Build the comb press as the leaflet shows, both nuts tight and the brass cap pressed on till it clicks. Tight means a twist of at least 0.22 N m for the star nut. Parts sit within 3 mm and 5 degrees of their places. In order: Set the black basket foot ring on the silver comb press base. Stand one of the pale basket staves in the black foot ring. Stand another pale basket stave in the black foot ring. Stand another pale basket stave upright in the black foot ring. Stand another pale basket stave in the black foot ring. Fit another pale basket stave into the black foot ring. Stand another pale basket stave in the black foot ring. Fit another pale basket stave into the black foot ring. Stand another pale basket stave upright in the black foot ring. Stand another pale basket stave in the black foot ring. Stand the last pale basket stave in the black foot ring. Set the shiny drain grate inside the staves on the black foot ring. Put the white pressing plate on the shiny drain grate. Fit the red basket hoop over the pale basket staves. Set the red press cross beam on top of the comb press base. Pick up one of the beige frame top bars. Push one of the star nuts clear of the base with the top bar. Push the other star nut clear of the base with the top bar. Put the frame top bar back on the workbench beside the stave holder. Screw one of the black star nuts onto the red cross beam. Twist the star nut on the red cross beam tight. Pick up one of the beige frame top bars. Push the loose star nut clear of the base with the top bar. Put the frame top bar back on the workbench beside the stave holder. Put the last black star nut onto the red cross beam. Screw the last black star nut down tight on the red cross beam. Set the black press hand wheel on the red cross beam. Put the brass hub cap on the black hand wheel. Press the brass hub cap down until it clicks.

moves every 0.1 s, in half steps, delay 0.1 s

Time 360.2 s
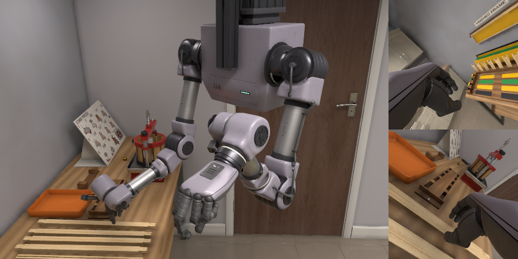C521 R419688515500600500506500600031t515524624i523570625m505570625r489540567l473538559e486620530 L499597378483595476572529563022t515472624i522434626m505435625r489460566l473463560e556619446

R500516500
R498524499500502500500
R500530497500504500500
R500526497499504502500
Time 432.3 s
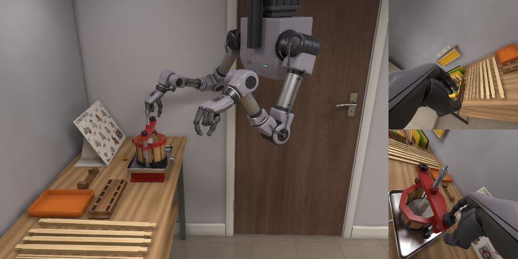C521 R443635668500600501414501449027t515520624i524581626m505543574r489540566l473537560e532604721 L509597505477595481586529542022t515472624i522434626m505435625r489460566l473463560e582619556

R460502477
R477500450i500499500
R504500438
R527500440i500502500
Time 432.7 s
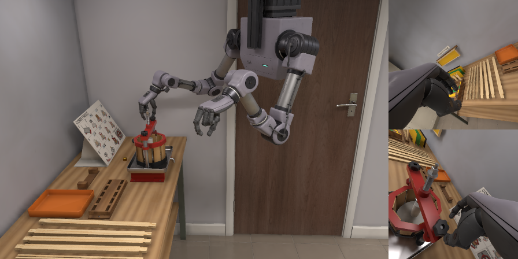C521 R436635663500600501414501449025t511517624i523571625m505543574r489540566l473537560e527608712 L509597505477595481586529542022t515472624i522434626m505435625r489460566l473463560e582619556

R547500455
R550500480t509514500
R539500522t505511499
R523502552t501502500
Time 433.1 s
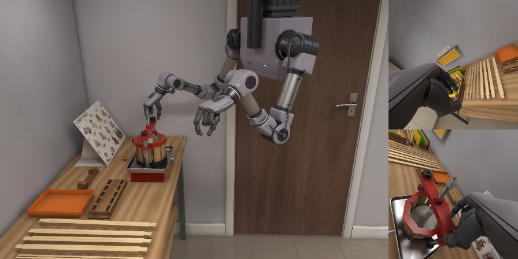C521 R445635657500600501414501449022t516521624i523572625m505543574r489540566l473537560e532614704 L509597505477595481586529542022t515472624i522434626m505435625r489460566l473463560e582619556

R496498562t499499500
R472498557
R455500543i499491500
R450502517t499499500i499487499
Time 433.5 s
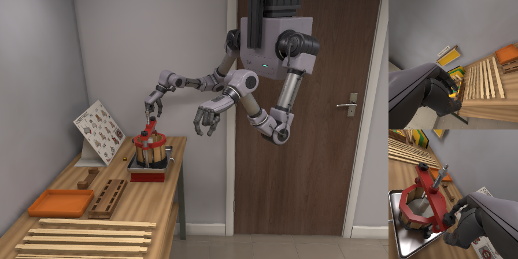C521 R443635668500600501414501449026t516521624i524581626m505543574r489540566l473537560e532604721 L509597505477595481586529542022t515472624i522434626m505435625r489460566l473463560e582619556

R458502476
R476500449i500499500
R506500439i500502500
R529500442
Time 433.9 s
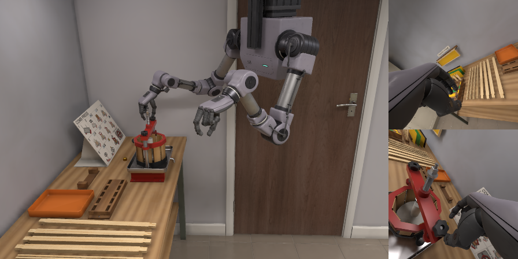C521 R436635665500600501414501449022t514520624i523570625m505543574r489540566l473537560e527608712 L509597505477595481586529542022t515472624i522434626m505435625r489460566l473463560e582619556

R545500457t508506500
R551500479t511513500
R540500523t507513499
R524500551t501503500
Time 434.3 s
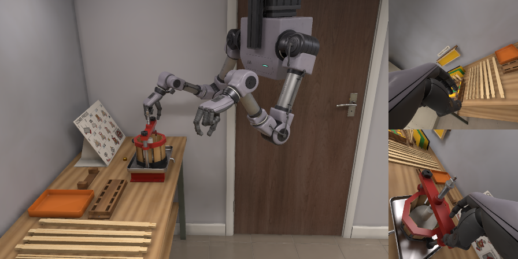C521 R445635657500600501414501449023t516520624i523572625m505543574r489540566l473537560e532614704 L509597505477595481586529542022t515472624i522434626m505435625r489460566l473463560e582619556

R494500561t498499500
R472500557
R456502545
R451502518i499488499
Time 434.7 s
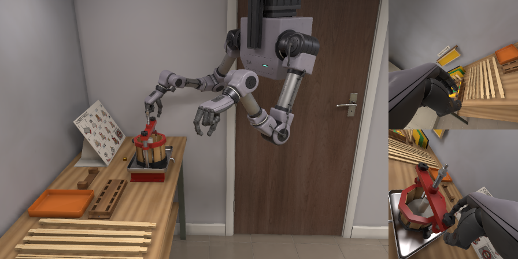C521 R444635666500600501414500448026t516521624i524582626m505543574r489540566l473537560e532604721 L509597505477595481586529542022t515472624i522434626m505435625r489460566l473463560e582619556

R461500475
R477500450i500499500
R504500438
R527500440
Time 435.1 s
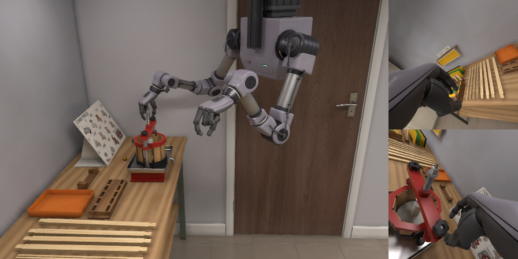C521 R436635663500600501414501449025t511517624i523571625m505543574r489540566l473537560e527608712 L509597505477595481586529542022t515472624i522434626m505435625r489460566l473463560e582619556

R547500455t507506500i500501500
R551500479t510513500
R538500523t506511500
R523502552t501502500
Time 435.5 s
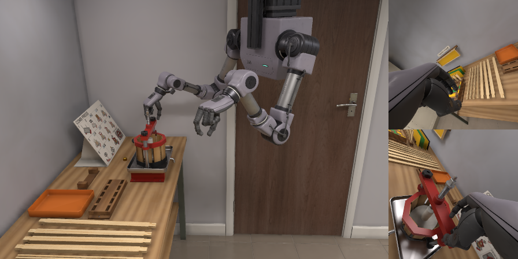C521 R445635657500600501414501449022t516520624i523572625m505543574r489540566l473537560e532614703 L509597505477595481586529542022t515472624i522434626m505435625r489460566l473463560e582619556

R496500562t499499500
R473498555t498498500
R453500545
R451502518i499488499
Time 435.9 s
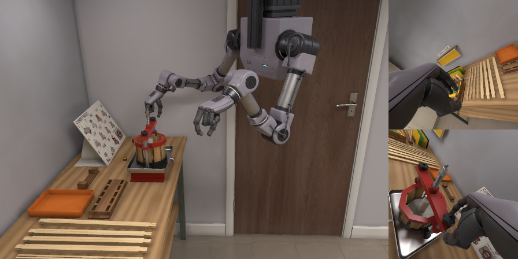C521 R443635668500600501414501449026t516521624i524581626m505543574r489540566l473537560e532604721 L509597505477595482586529542022t515472624i522434626m505435625r489460566l473463560e582619556

R461502475i499493500
R476500449i500499500
R504500438
R527500440i500502500
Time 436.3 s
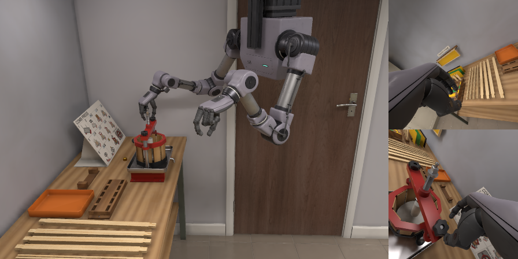C521 R436636665500600501414501449022t515520624i523571625m505543574r489540566l473537560e527608712 L509597505477595481586529542022t515472624i522434626m505435625r489460566l473463560e582619556

R547500455t507506500
R551500479t511513500
R540500520t507512499
R524500551t501502500
